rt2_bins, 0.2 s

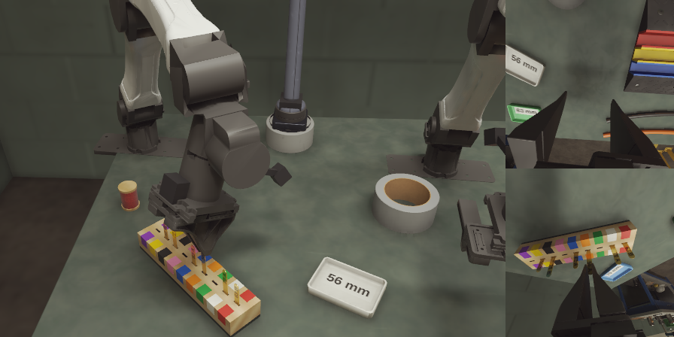R 418 -86 86, 29 -24 -92, 65 76 1, 8. L 399 294 116, -1 -3 -100, 5 100 -3, 75. Camera 906 45 583, -80 -11 -59, -14 99 0

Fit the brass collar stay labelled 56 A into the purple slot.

0 124 130 139 127 129 128 244 128 128 128 128 128 128 0
